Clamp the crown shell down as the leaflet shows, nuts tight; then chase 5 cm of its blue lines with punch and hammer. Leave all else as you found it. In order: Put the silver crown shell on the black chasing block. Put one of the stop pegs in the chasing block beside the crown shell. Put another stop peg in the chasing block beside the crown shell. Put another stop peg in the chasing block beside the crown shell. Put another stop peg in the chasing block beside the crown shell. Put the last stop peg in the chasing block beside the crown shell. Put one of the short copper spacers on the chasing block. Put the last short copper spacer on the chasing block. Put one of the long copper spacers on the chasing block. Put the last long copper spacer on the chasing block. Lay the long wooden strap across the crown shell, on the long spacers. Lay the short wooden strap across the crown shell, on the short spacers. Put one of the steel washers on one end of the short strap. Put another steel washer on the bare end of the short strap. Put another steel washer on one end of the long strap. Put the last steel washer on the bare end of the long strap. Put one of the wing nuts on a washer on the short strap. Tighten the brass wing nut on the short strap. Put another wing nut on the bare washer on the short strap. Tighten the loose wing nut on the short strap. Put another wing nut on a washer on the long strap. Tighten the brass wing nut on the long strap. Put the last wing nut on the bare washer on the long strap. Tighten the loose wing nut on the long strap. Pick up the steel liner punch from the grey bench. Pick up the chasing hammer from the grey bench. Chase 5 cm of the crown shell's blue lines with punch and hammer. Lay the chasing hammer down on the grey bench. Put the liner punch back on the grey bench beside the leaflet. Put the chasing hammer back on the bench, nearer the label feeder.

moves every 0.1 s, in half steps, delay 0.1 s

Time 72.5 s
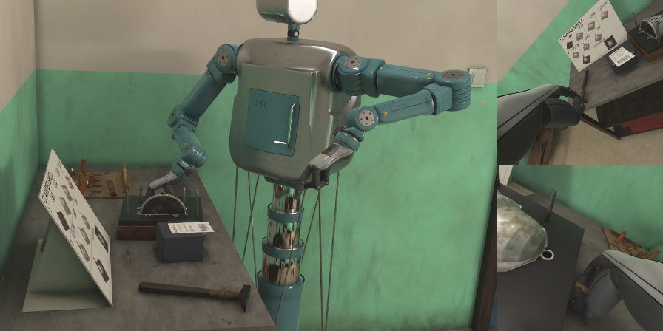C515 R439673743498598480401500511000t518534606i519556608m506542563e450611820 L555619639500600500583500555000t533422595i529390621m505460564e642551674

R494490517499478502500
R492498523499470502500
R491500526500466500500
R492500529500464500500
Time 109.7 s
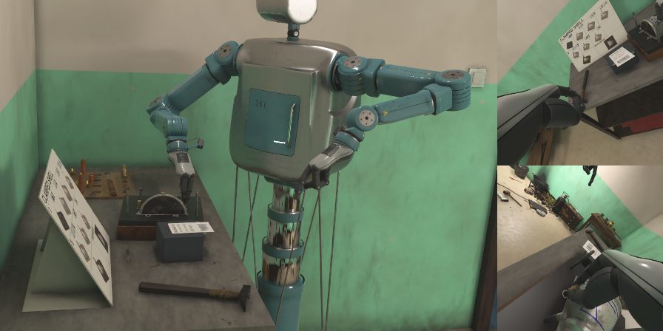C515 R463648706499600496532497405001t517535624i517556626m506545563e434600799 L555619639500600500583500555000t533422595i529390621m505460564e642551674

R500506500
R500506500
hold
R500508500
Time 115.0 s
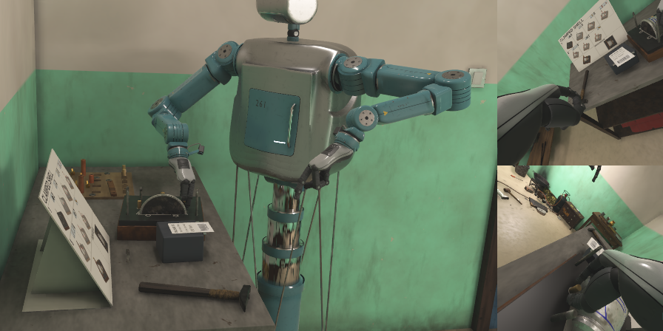C515 R464652706498600496532497405012t516528624i516565625m507545569e435601799 L555619639500600500583500555000t533422595i529390621m505460564e642551674

Rm500500502
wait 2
R500480500t500498500i500502500m500500502
R497458503
R487436514499506502500
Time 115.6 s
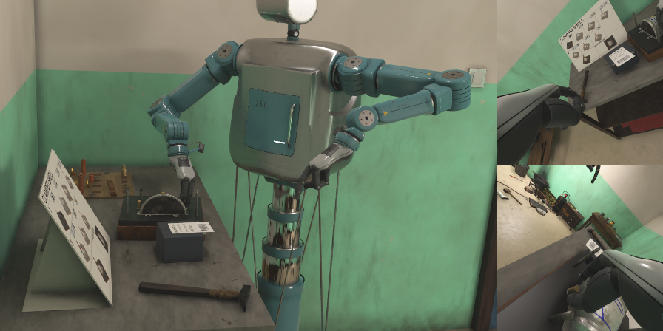C515 R464651706498600496532497405012t515528624i515566625m507544573e435601799 L555619639500600500583500555000t533422595i529390621m505460564e642551674

R475430529501514503500
R455454550502524505500
R438484567502532507500
R432504578501536509500
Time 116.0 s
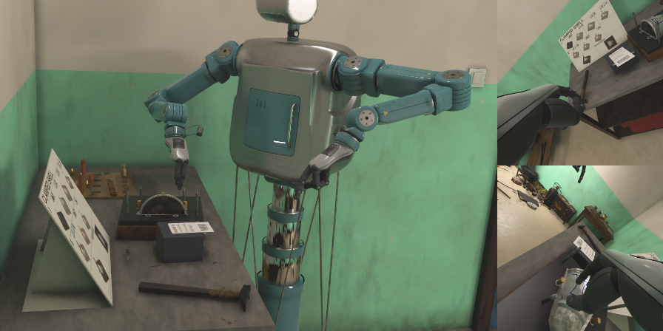C515 R456638714494600497520498402014t515526624i516567625m507544574e431595805 L555619639500600500583500555000t533422595i529390621m505460564e642551674

R430510579501536509500
R431512577503536510500
R431512576503536510500
R433510576503536510500
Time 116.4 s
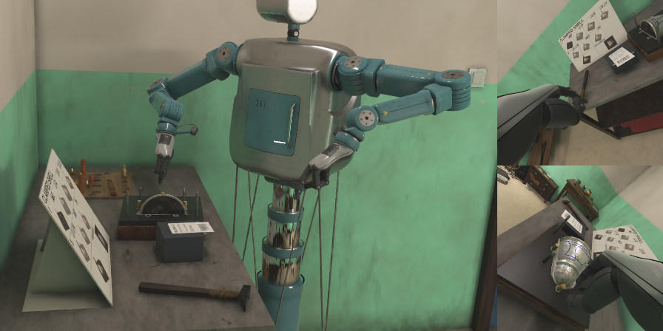C515 R441640731487599501493500400014t515526624i516567625m507544574e430588823 L555619639500600500583500555000t533422595i529390621m505460564e642551674

R436510579503536510500
R439510578503536510500
R443510580504536508500
R446510581504536508500
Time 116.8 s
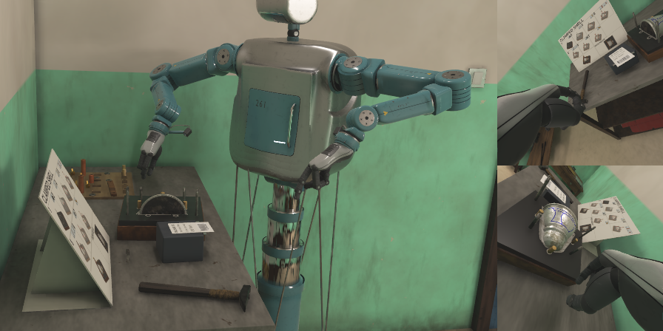C515 R427642748482598506467500406014t515526624i516567625m507544574e431576836 L555619639500600500583500555000t533422595i529390621m505460564e642551674

R449510580506536508500
R453512581506538508500
R455512582506538508500
R458510583506536506500
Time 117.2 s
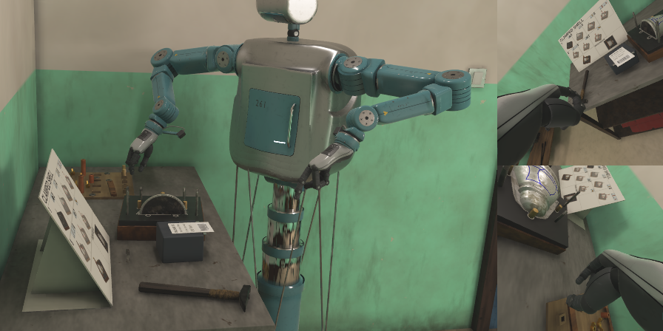C515 R416645765479597515443500418014t515526624i516567625m507544574e431564842 L555619639500600500583500555000t533422595i529390621m505460564e642551674

R462510584508536507500
R467510584509538505500
R468512584509538505500
R470510585509536505500
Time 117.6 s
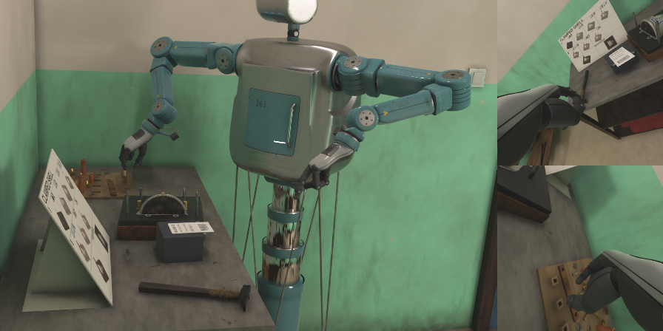C515 R409646781480595524425501434014t515526624i516567625m507544574e430554843 L555619639500600500583500555000t533422595i529390621m505460564e642551674

R472512586509536505500
R472510586509536505500
R473510584509536505500
R473514584509536505500
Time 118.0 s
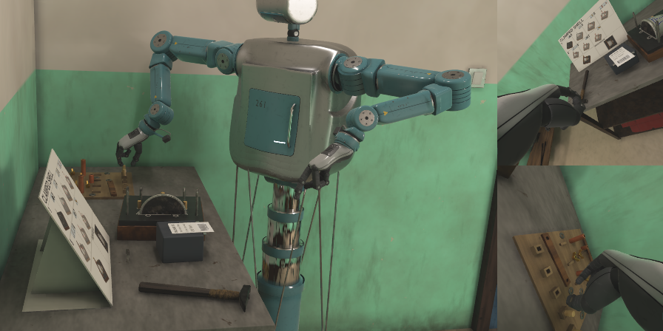C515 R402649802485592535409501459014t515526624i516567625m507544574e430548843 L555619639500600500583500555000t533422595i529390621m505460564e642551674

R476520576507532505500
R482528551505522504500
R491532525504510501500
R499524508
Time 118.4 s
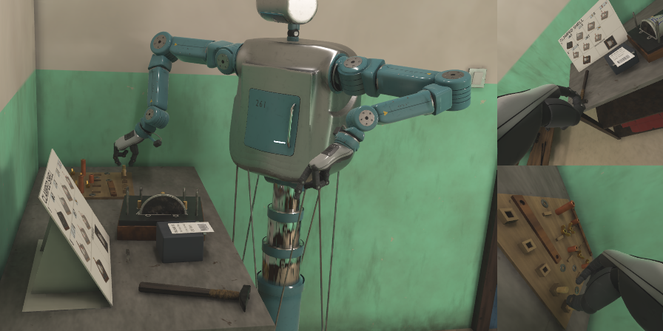C515 R398653815490591541403500477014t515526624i516567625m507544574e430549843 L555619639500600500583500555000t533422595i529390621m505460564e642551674

hold
R500500500500500500500
hold
hold
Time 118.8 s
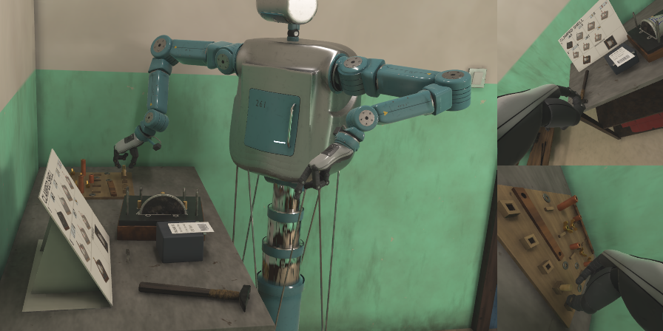C515 R398656816491590542402500478014t515526624i516567625m507544574e430552843 L555619639500600500583500555000t533422595i529390621m505460564e642551674

hold
R499510497t500504500i500498500
R497522497t500506500i500496500
R494524498
R496520499t500505500i500496500
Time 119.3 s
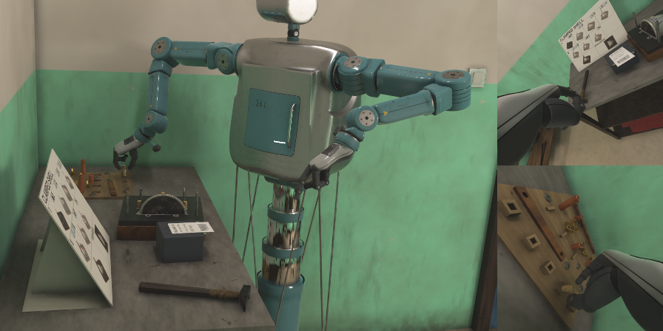C515 R398658816491590542402500478010t515530624i516565625m507544574e431554844 L555619639500600500583500555000t533422595i529390621m505460564e642551674

R498512499t500504500i500496500
R498506499t500504500i500496500
Rt500505500i500496500
Rt500499500i500496500
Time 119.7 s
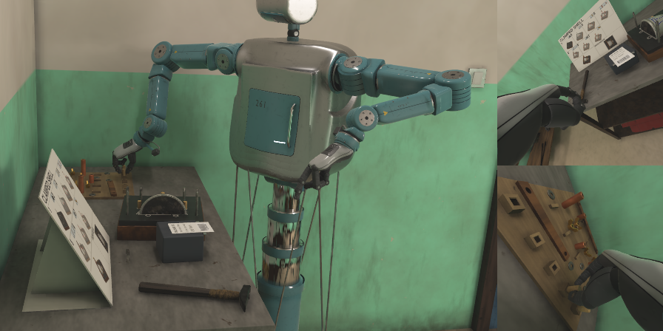C515 R397661816491590542402500478003t515534625i516560625m507544574e431558844 L555619639500600500583500555000t533422595i529390621m505460564e642551674

R500500500502502501500t500499499i500495500
Rt501506498i501497499
R500500500500500500500t501513496i501493497m500500497
Rt502518495i502489495
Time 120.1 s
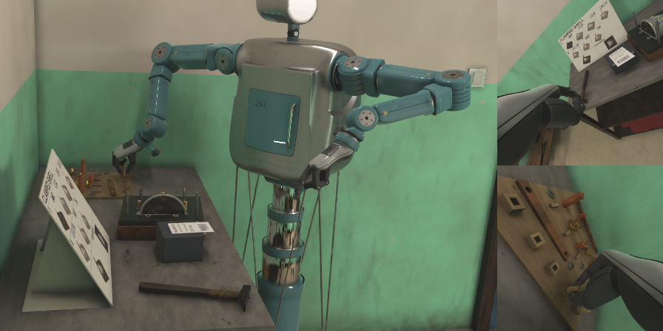C515 R397661816491590543402500479002t515534624i516557626m507544574e431558844 L555619639500600500583500555000t533422595i529390621m505460564e642551674

Ri502487495m500500497
Rm500500497
Rm500500497
R498496499m500500497
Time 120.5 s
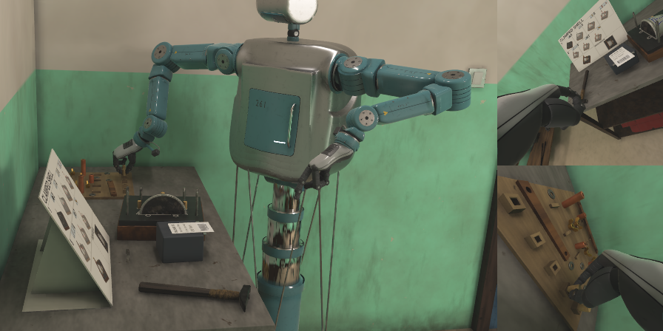C515 R397661816491590543402500479000t515537624i516558625m507544570e431558844 L555619639500600500583500555000t533422595i529390621m505460564e642551674

R498488499m500500497
R500482500
R500482500m500500497
R500486500
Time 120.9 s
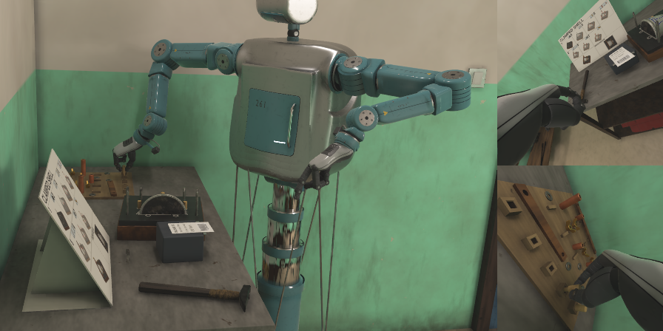C515 R397658816491590542402500479000t515537624i516558625m507544567e431556844 L555619639500600500583500555000t533422595i529390621m505460564e642551674

Rt501514495m500500497
hold
hold
R497500501
R492498499
